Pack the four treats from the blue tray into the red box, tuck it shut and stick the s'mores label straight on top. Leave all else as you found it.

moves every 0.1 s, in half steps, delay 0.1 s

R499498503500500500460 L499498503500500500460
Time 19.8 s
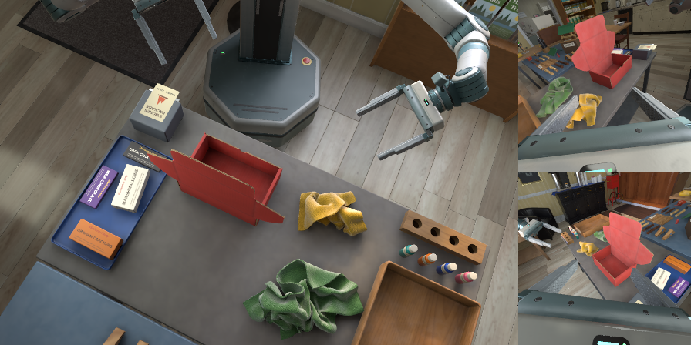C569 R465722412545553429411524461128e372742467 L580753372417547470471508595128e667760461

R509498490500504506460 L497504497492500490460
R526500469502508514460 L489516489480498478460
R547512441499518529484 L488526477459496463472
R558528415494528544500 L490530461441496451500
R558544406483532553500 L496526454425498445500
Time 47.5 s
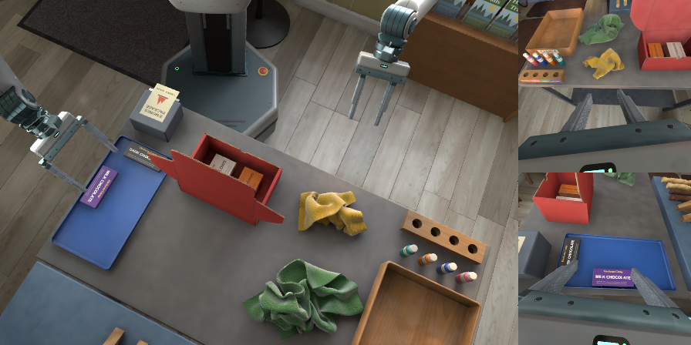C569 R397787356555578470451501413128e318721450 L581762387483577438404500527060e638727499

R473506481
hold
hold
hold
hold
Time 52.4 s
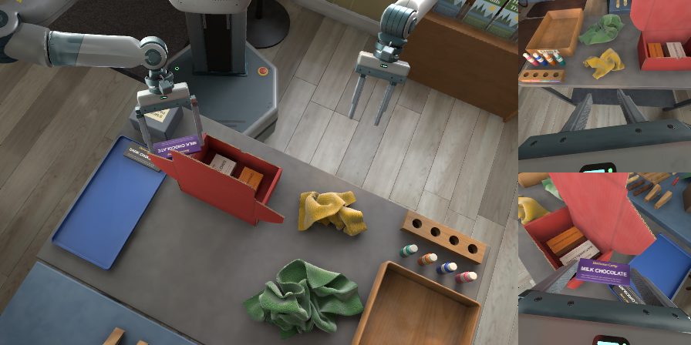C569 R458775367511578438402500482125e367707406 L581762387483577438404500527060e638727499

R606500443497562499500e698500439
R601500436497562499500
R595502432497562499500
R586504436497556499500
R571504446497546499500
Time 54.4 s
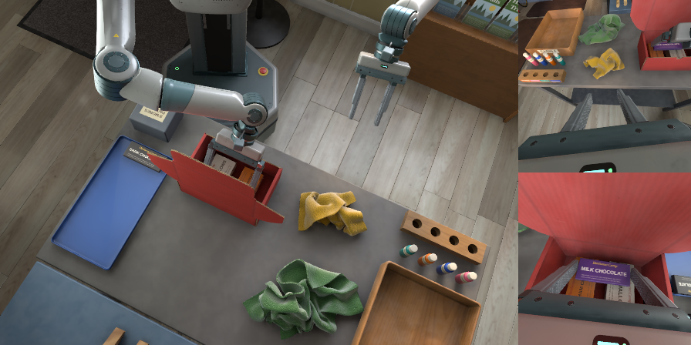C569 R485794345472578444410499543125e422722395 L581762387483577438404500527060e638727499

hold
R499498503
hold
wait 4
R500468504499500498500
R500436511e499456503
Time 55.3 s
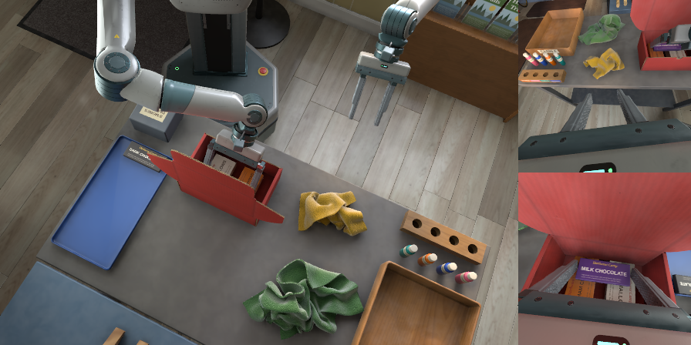C569 R485795345472578444410499543128e422723395 L581762387483577438404500527060e638727499

R490412524
R475410539
R449414560504502498500
R428422578e428428509
R409436588506500498500e410422514
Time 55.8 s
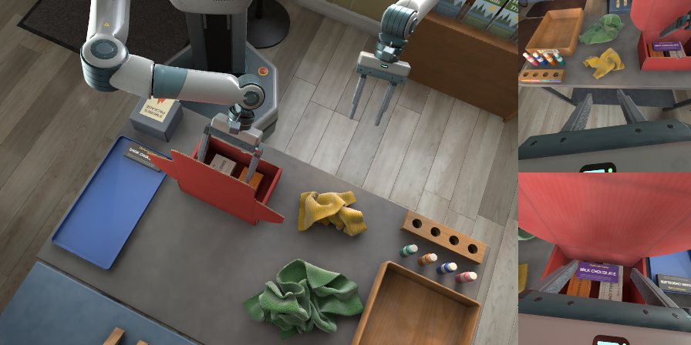C569 R481777353473578444410500543128e413709396 L581762387483577438404500527060e638727498

R392452589507500497500e399434518
R379482579509502496500e380468518
R374506566509502496500
R388524549508502499500
R408528534506502500500
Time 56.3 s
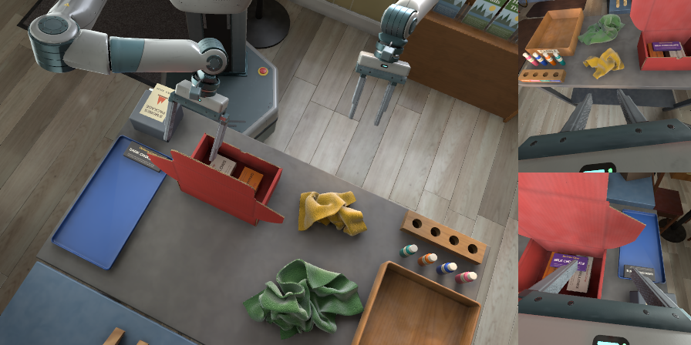C569 R457771370476581447410502543128e387701401 L581762387483577438404500527060e638727499

R421534524506500500500
R421538522506500500500
R407550522506500498500e407534526
R396558522506500498500e404536534
R407562515
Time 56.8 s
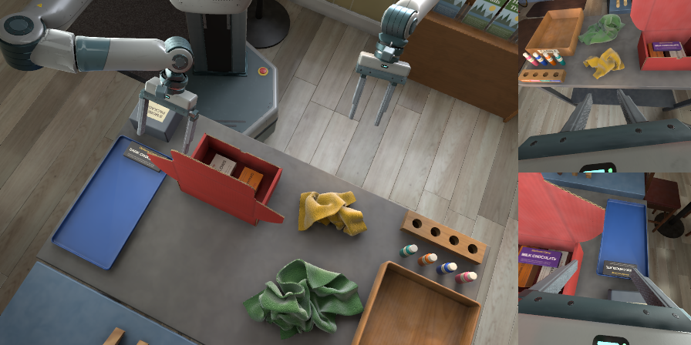C569 R438779375477584450410501543128e367707406 L581762387483577438404500527060e638727499

R431556507
R464536502
R485516500
R496502502
hold
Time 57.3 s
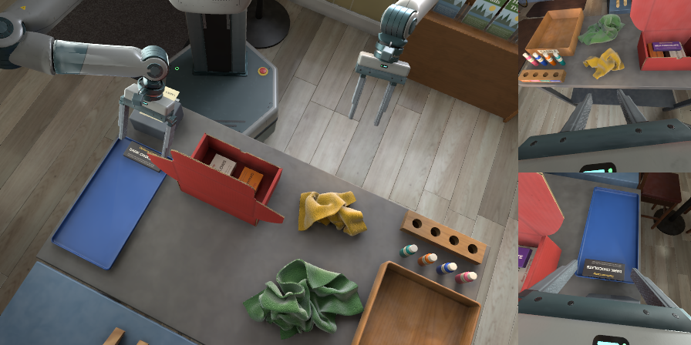C569 R426789376477585452410501543128e359713409 L581762387483577438404500527060e638727499

hold
R495512498505502507500
R492526492507502512500
R493540488509500516500
R493544488506500515500
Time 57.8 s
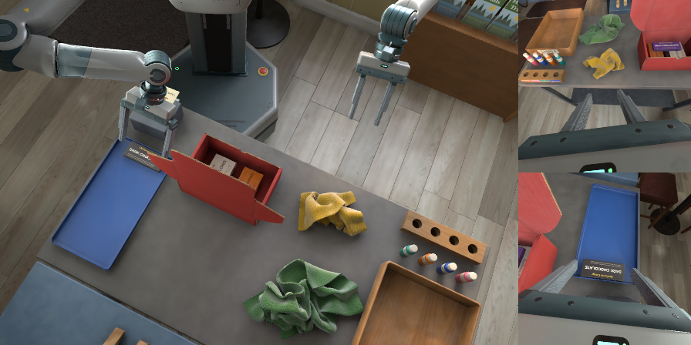C569 R426792375473585454410495544128e361713408 L581762387483577438404500527060e638727499

R494546490504500509500e522522486
R495540493
R493526499501500502500
R491512504500500500500
R493504503498500494500
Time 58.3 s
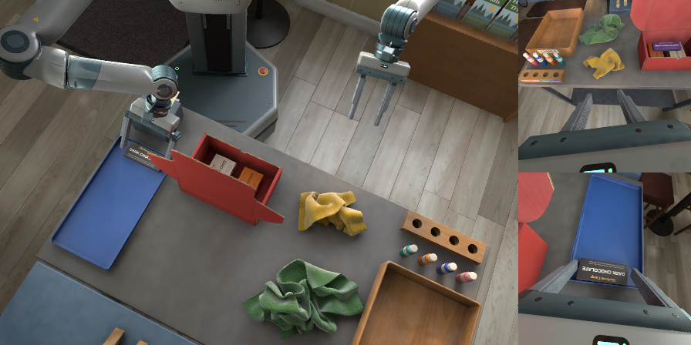C569 R424800373468584457411489544128e365718405 L581762387483577438404500527060e638727499

R494506502495500487500
R494508502493500483500
R496510502491500484500
R497506503
R499502503498500494497
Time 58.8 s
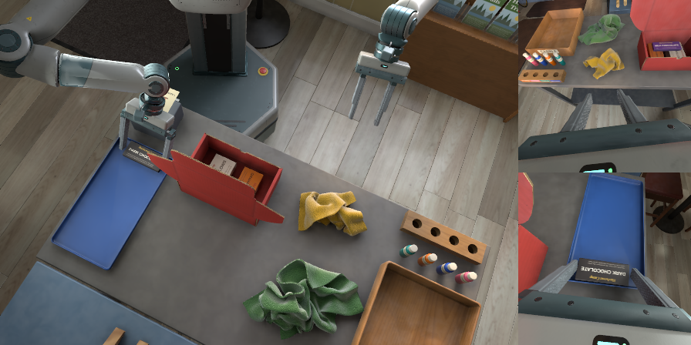C569 R424802374476585453410499544128e358721409 L581762387483577438404500527060e638727499

hold
hold
R499498503500500500497
hold
hold
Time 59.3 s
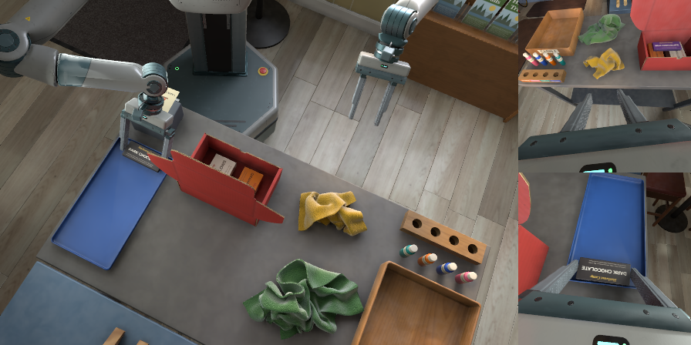C569 R424802374477585453410500544124e358721409 L581762387483577438404500527060e638727499

R498496501500500500496
R497474499500500500509
R501448497
R518420506e514444498
R537406517
R562400519
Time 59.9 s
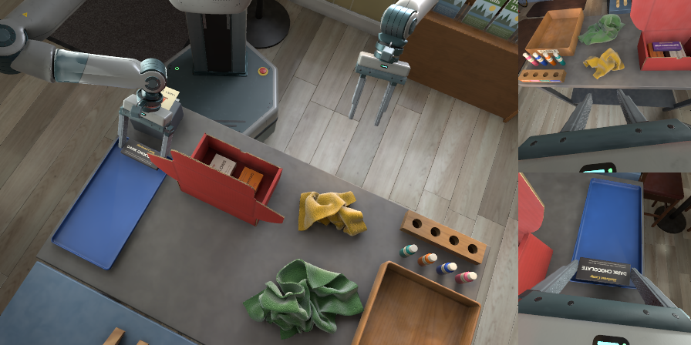C569 R425793374477585453410500544124e360713409 L581762387483577438404500527060e638727499

R580408516
R595426504e595450469
R600446495e602462468
R589464489e589476474
R573478489e574488480
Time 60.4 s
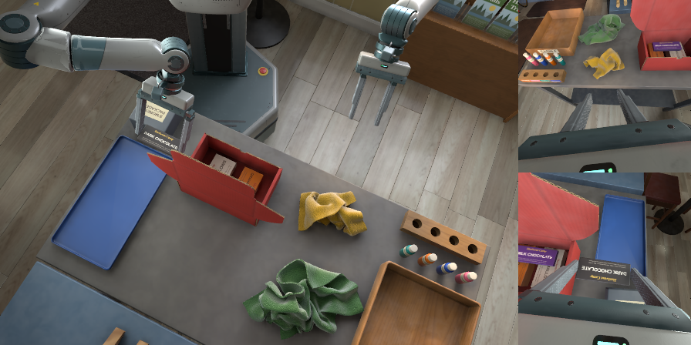C569 R445776375476585453410499544125e379703402 L581762387483577438404500527060e638727499

R579484482e577494481
R594488476e595498479
R616492467e617504479
R627500462e625510482
R632506458497498499500e627516488
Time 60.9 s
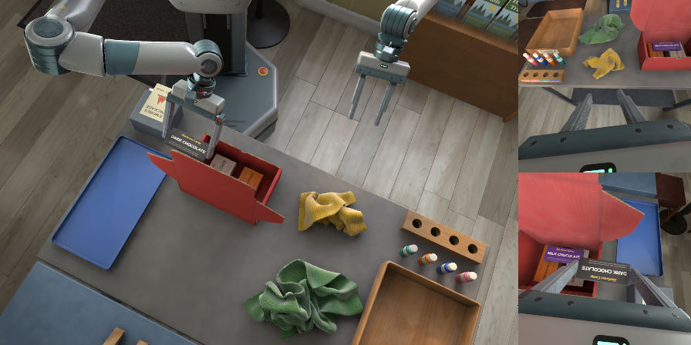C569 R466773369476585454410499544125e401702398 L581762387483577438404500527060e638727499

R627510457e623520494
R612512462e610522499
R589510469
R553506482
R522502491
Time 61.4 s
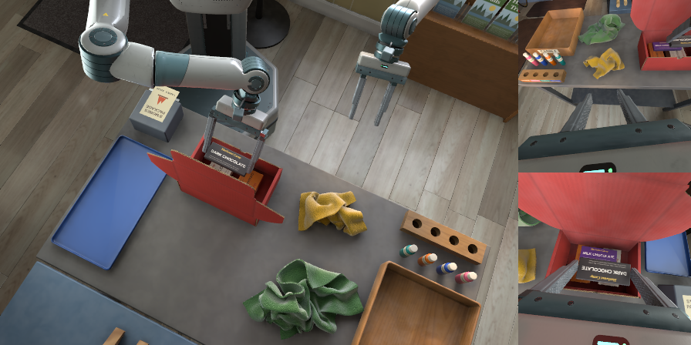C569 R491776360476585453410499544125e424706397 L581762387483577438404500527060e638727498

hold
hold
hold
R497522499
R497548497
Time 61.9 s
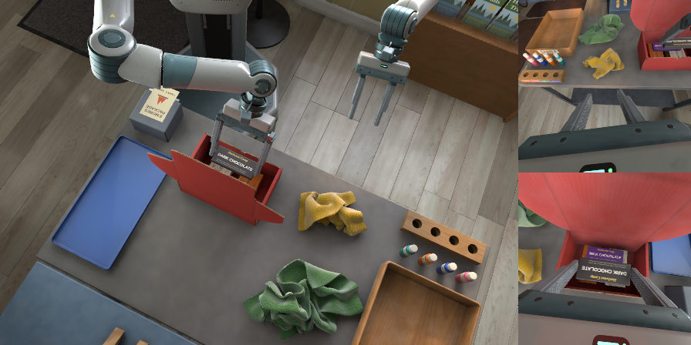C569 R493777360477585452410500543125e424707397 L581762387483577438404500527060e638727498

R493572494
R493578494
R494568496
R497554499
R498530501
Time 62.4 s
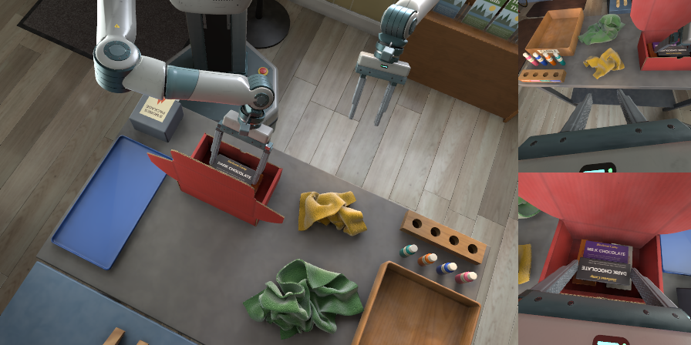C569 R492792358477585452410500544125e425717396 L581762387483577438404500527060e638727498

R499514503500500500510
hold
R499494503
R500474504
R500450506
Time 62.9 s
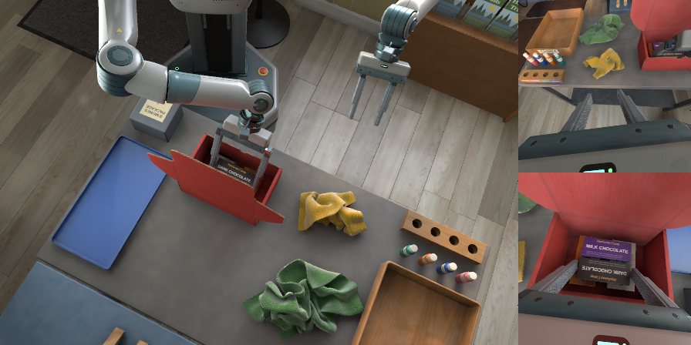C569 R492795358477585453410500544128e425717396 L581762387483577438404500527060e638727498

R500418506
R497398503
R497398499
R495416498
R497450497
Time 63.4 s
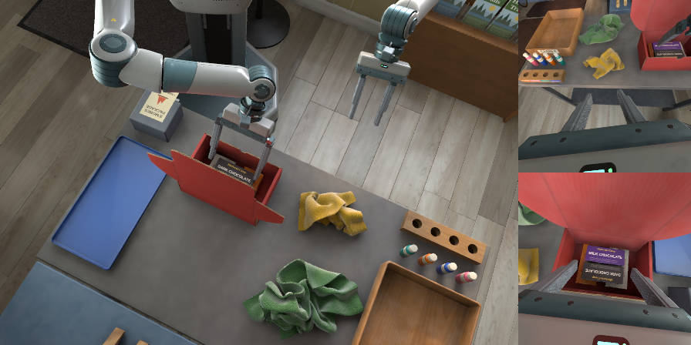C569 R492776358477585452410500543128e423706397 L581762387483577438404500527060e638727498

R497476499
hold
hold
hold
B500502499
B499508495
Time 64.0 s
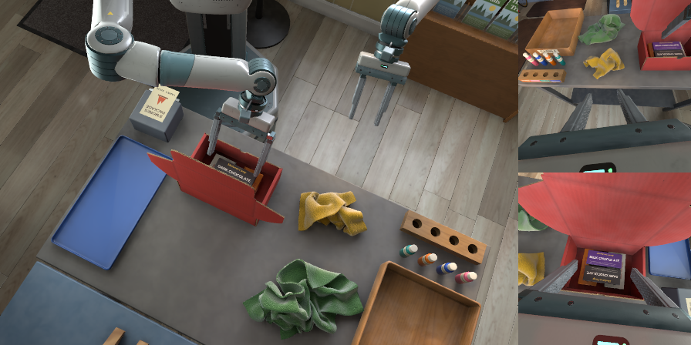C569 R492772358477585453410500544128e423705398 L581762387483577438404500527060e638727498

B498517489
B497527482
B497536477
B496544472
B495551468
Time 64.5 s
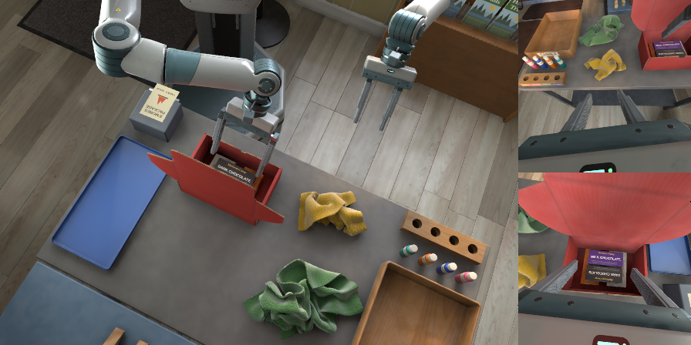C569 R495772358474585454413500549128e431705402 L586762382479577439405500532060e652727488

B495556465
B495560462
B495563460
B495565458
B495565458
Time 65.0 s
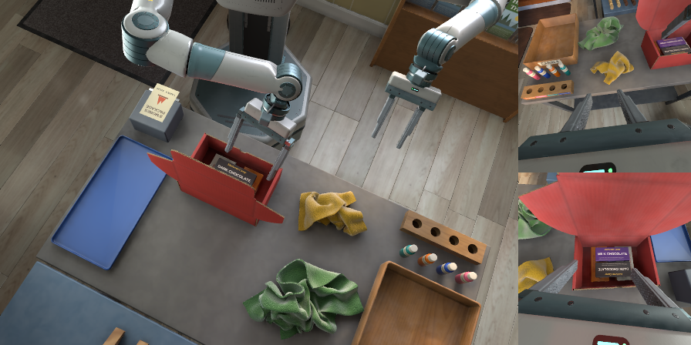C569 R504772358469585457419500559128e443705409 L597762370472577442410500544060e673727469

B495564459
B495562460
B495558462
B496553466
B496546470
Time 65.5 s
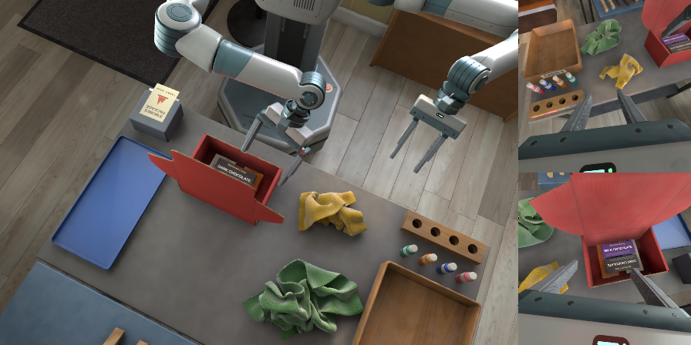C569 R513772356462585463430500572128e463705417 L607762353463577448418500558060e700727436

B496539475
B497531480
B498523485
B499514491
hold
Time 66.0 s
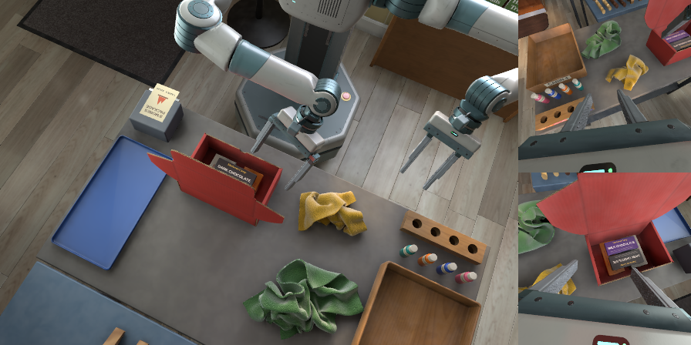C569 R518772354459585466436500577128e471705419 L611762344459577451423500564060e709727421

R497498503
hold
hold
hold
hold
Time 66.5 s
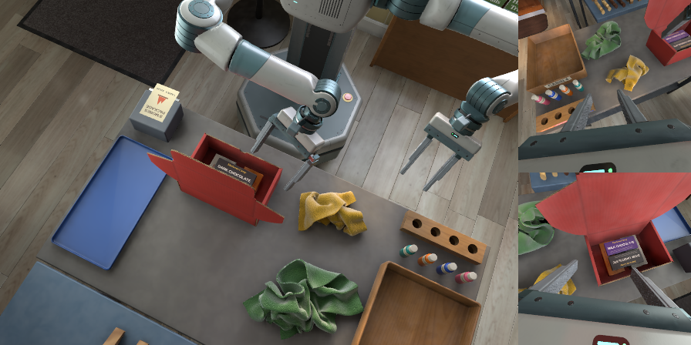C569 R518772354459585466436500577128e472705418 L611762344459577451423500564060e709727421

hold
hold
R482484508500488500460 L478490499499508498475
R463470511502474499460 L458482492500518496500
R439450515502458499460 L434472487501528493500
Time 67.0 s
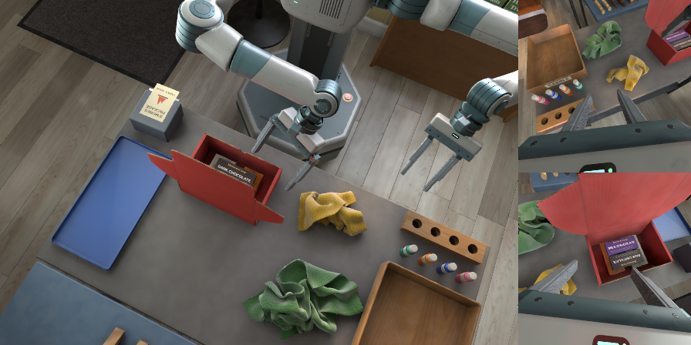C569 R517772354460585466435500576126e471704419 L611762343458577451424500565051e709727421

R423440519504448500460 L418466485501534493500
R417432524504440500460 L408460482501538493500
R414430527504436500478 L403458480501540493500
R413428526504436500500 L400458479501542491500
R412430524504436500500 L397462478502542490500
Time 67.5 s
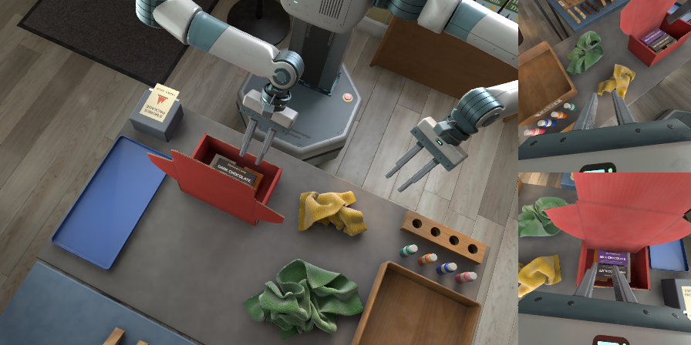C569 R502759358476586455410498544034e446698433 L593755339452580464443503582035e698720404

R412436524504436500500 L397462478502544490500e409452412
R413440521504436500500 L399466475501544491500
R412448517504436500500 L400468473501544491500
R414454512504436500500 L399472471501542493500
R411464505504434500500 L398478469501542493500
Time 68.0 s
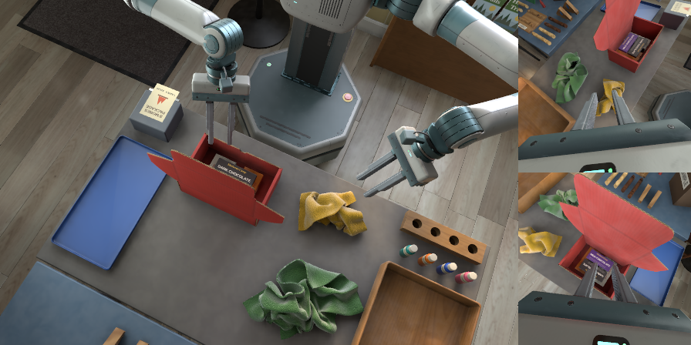C569 R480744363501588452400497492034e420699458 L568747333449584484478504597035e673709381

R411472500504434500500 L398482469501542493500
R412482496504434500500 L399486466501542491500
R414490491503436501500 L401490466501542491500
R412502482503436503500 L402492463501542491500
R410508477503436503500 L404496462501540491500
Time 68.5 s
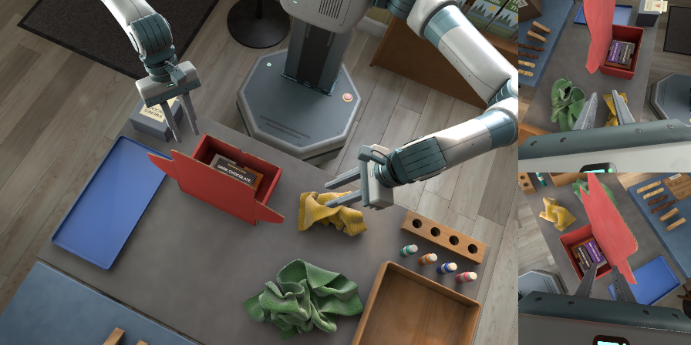C569 R460740362524589462417498445034e414706463 L546743325452588503511503599035e644705368

R412514476505436502500 L408496462499538492500
R416514476503438501500 L414498465500536494500
R430512482503448501500 L427498470500532494500
R446508486501460502500 L440498475500526496500
R469504493502476504500 L464498487498516496500
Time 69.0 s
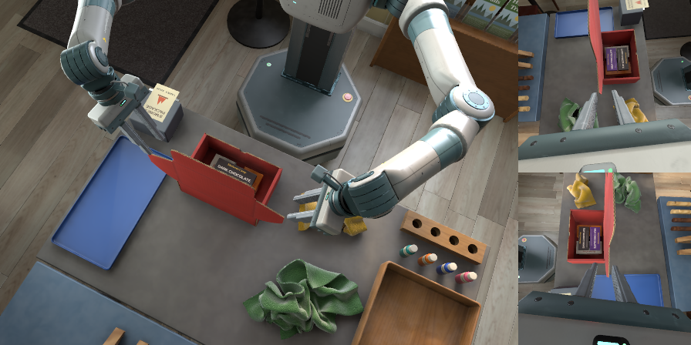C569 R443743357537590477447500415034e420709454 L527743317460590516537500593035e616703363

hold
R499498503499496503500
hold
hold
hold
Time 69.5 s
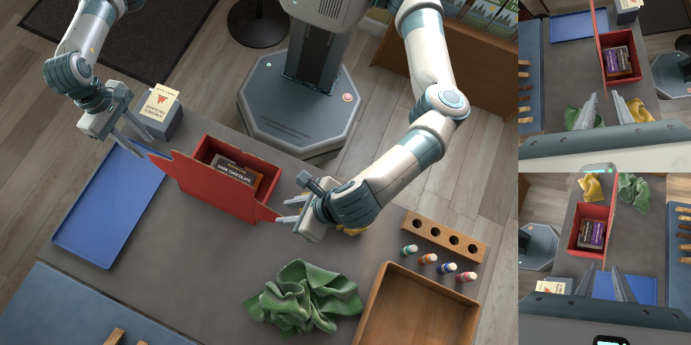C569 R439743356539590482457500410034e424708449 L523743316462591518544500590035e605703364

L501498502
R503498503
hold
R503498503
hold
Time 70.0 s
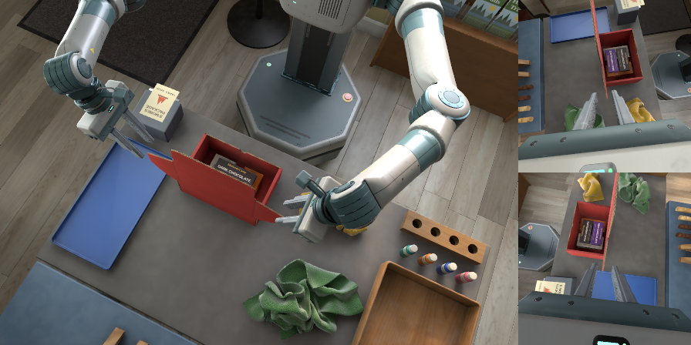C569 R439743356538590481457500410034e424708449 L523743315462591518543500590035e605703364

hold
R506508500 L500508504
R513518499 L497520508
R518532497501500502500 L491534510
R519540494 L486542512
R521546493 L480546515501498502500
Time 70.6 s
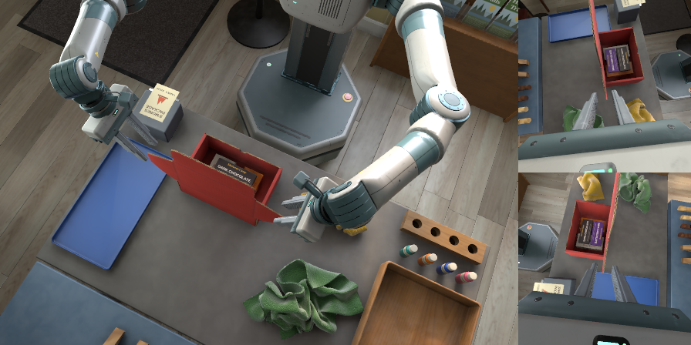C569 R441747355538591482457500410034e424710449 L522747316462591518543500590035e606704363

R521548493 L480548515e496522495
R522544495 L482544514e494520496
R520540496 L485538511
R516532496 L487532510
R512526497 L490526508
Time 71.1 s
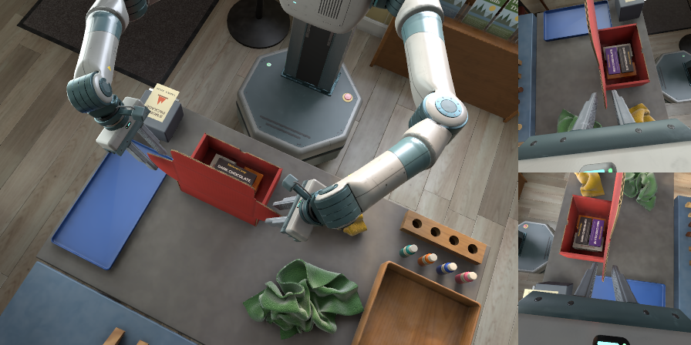C569 R445758353538591482457500410034e423716449 L517758319462590518543500590035e607709362

R508516499 L494516507
R504504500500500500465 L498506505500500500465
R503498501
hold
hold
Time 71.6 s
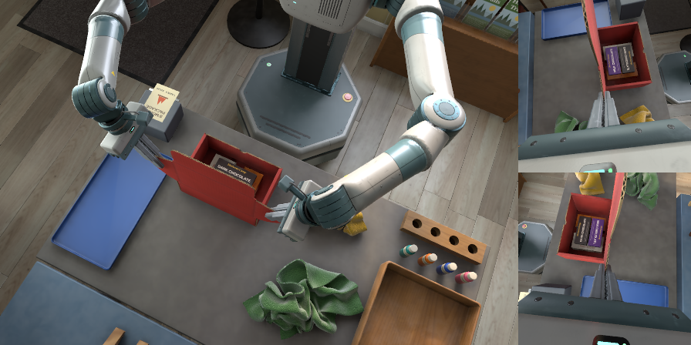C569 R446761352538591482457500410002e423718448 L516761319462590518543500591002e607711362

R502498504500502500500 L502498504500498500500
R505498507500514500500e492496508 L503498507500488500500
R507498512500528500500 L505498513500474500500
R511498517500544500500 L506498519500458500500
R515498520500554500500 L506498524500446500500
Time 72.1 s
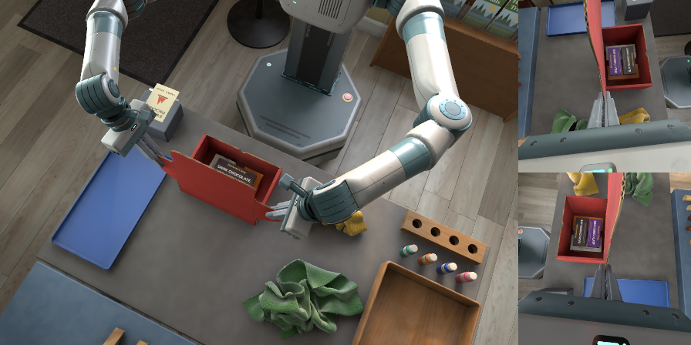C569 R447761353535591478447500415002e421717451 L517761320460590514533500594002e610710362

R517498519500560500500 L504498524500440500500
R518498518500562500500 L502498525502436499500
R520498517502564499500 L500498526502436499500
R521498515502564499500 L498498527502436499500
R522498512502564499500 L496498526502436499500
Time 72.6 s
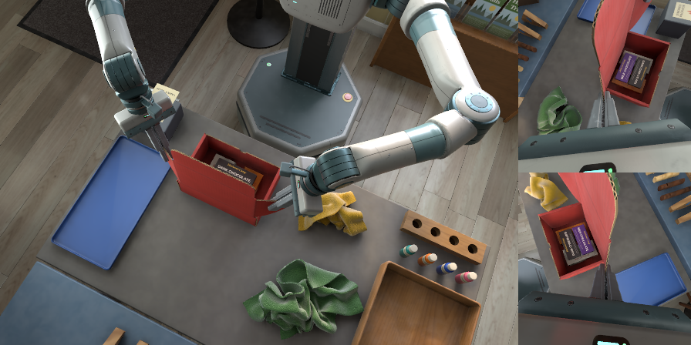C569 R451761357520591463412500452002e413715463 L517761326458590492482500598002e625705364

R524498510500564500500 L493498525502436499500
R525498507500564500500 L490498524502436499500
R526498506500564500500e519472479 L488498522500436500500e464456508
R526498504498564501500 L488498522500436500500
R526498504498562501500 L486498523498438501500
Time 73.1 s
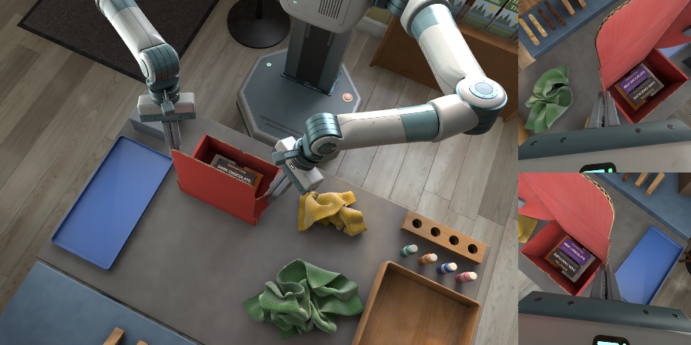C569 R456761359499590457400500501002e415709462 L515761331466590472437500577002e621695366

R526500504494560502500 L486500523497440503500
R526502504490556502500 L488502522492444506500
R523506508484548504500 L490506524487452510500
R522508512479538507500 L495508524483462511500
R518512518474524511500 L502512525478476514500
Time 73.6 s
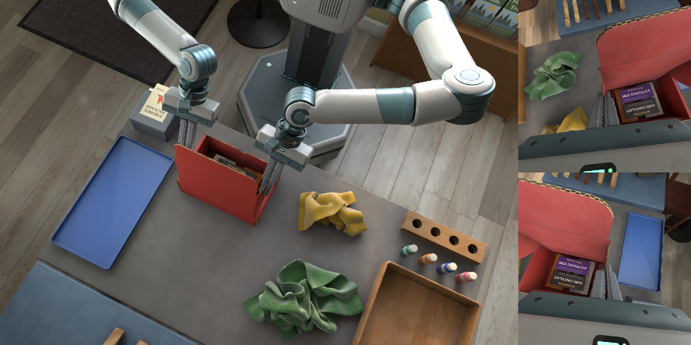C569 R461762360479585453409500541002e419706456 L512762336476585453411500546002e612689367

R516516522469512513500 L509518527471486514500
R513522527462504518500e487526510 L513522527464496517500e502516495
R512528530459500521500 L514528529459500517500
R512530530459498521500 L514530529459502517500
R511530526463496520500 L513530525461502516500
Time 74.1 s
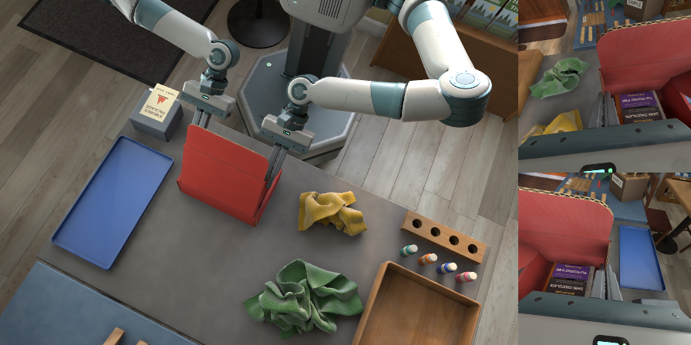C569 R464767365466564431410501544002e417713457 L515767341468564430409499542002e613694366

R509526520466496518500 L510526520466504512500
R507522517474496515500 L509522516473504509500e480546489
R505512511484498509500 L505512511483502505500e486526493
Le490510498
L502500504
